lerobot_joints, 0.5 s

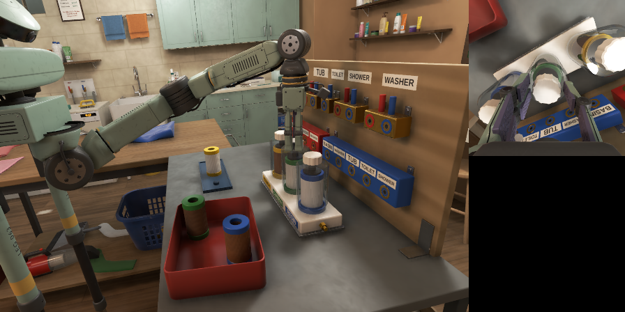R joints -27 112 83 58 75 107 -9, 838 -44 191, 0 0 -100, 43 90 0, 52. Torso joints 617. Base. Camera 597 -746 435, 9 93 -35, 99 -13 -9
{"j1.pos": -27.3, "j2.pos": 111.6, "j3.pos": 82.9, "j4.pos": 58.2, "j5.pos": 74.7, "j6.pos": 107.1, "j7.pos": -9.4, "grip.pos": 43, "t1.pos": 617.4, "forward.pos": 0.0, "left.pos": 0.0, "turn_left.pos": 0.0}

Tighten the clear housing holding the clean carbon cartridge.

{"j1.pos": -27.5, "j2.pos": 114.4, "j3.pos": 87.7, "j4.pos": 58.2, "j5.pos": 69.9, "j6.pos": 104.5, "j7.pos": -77.7, "grip.pos": 43, "t1.pos": 617.4, "forward.pos": -0.1, "left.pos": 0.0, "turn_left.pos": 0.0}
